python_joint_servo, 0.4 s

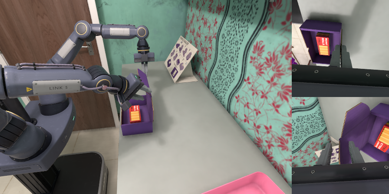R joints 25 24 42 100 -29 20 -77, 588 -116 1041, 65 44 -62, -69 0 -72, 38. L joints 0 48 13 49 -11 85 -80, 615 149 994, -1 -31 -95, 100 1 -2, 2. Torso joints 456. Base. Camera 550 -642 1402, 6 81 -58, 99 -11 -4
right.servo_j([0.439, 0.414, 0.735, 1.747, -0.507, 0.356, -1.346])
right.gripper.move(0.038)
left.servo_j([0.002, 0.831, 0.223, 0.860, -0.192, 1.481, -1.391])
left.gripper.move(0.002)
torso.move(0.456)
base.move(0.000, 0.000, 0.000)

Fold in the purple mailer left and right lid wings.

right.servo_j([0.261, 0.580, 0.587, 1.249, -0.333, 1.085, -1.394])
left.servo_j([0.006, 0.833, 0.226, 0.858, -0.186, 1.481, -1.393])
left.gripper.move(0.000)
